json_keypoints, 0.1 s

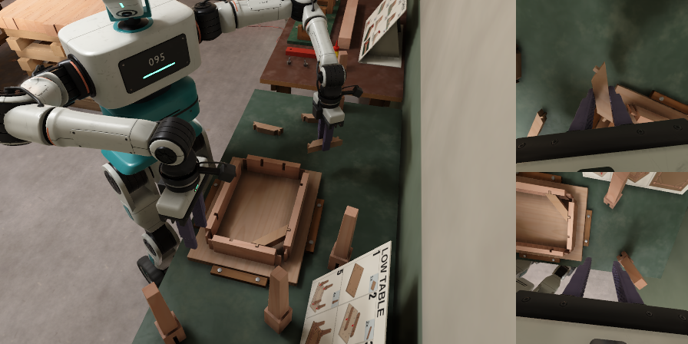R 556 -213 1092, 0 0 -100, 51 -86 0, 44. L 449 365 892, 0 0 -100, 89 -46 0, 27. Base. Camera 989 -424 1765, -50 46 -73, 69 72 -3
{"right": {"points": [556.5, -213.2, 1212.1, 539.9, -185.8, 1092.2, 572.1, -240.8, 1092.1]}, "left": {"points": [448.7, 364.2, 1011.6, 469.5, 353.8, 891.5, 427.5, 375.4, 891.6]}, "base": [0.0, 0.0, 0.000]}

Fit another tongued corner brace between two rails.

{"right": {"points": [556.5, -213.1, 1212.0, 540.0, -185.7, 1092.1, 572.2, -240.7, 1092.0]}, "left": {"points": [449.1, 328.6, 1022.9, 456.3, 321.8, 902.9, 442.0, 336.1, 902.9]}}
